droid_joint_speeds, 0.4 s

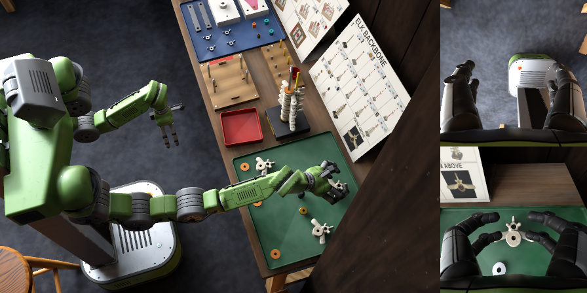R joints 10 41 37 39 31 -76 101, 843 -299 884, 80 1 -60, 1 -100 0, 40, tips 18 -28 130, 18 28 131, -18 28 131, -18 -28 131. L joints -3 -63 96 84 110 159 -157, 342 184 715, 0 0 -100, 0 -100 0, 126, tips 18 74 147, 18 -74 147, -18 -74 147, -18 74 147. Torso joints 473. Base. Camera 401 -746 2196, 7 47 -88, 96 -28 -7

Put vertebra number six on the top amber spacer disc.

[-0.01, 0.00, 0.00, 0.00, -0.01, 0.00, 0.01, 0.68, 0.000, 0.000, 0.000, 0.000, 0.000, 0.000, 0.000, 0.000, 0.000, 0.000, 0.000, 0.000, 0.00, 0.00, 0.00, 0.00, 0.00, 0.00, 0.00, 0.00, 0.000, 0.000, 0.000, 0.000, 0.000, 0.000, 0.000, 0.000, 0.000, 0.000, 0.000, 0.000, 0.000, 0.000, 0.000, 0.000]
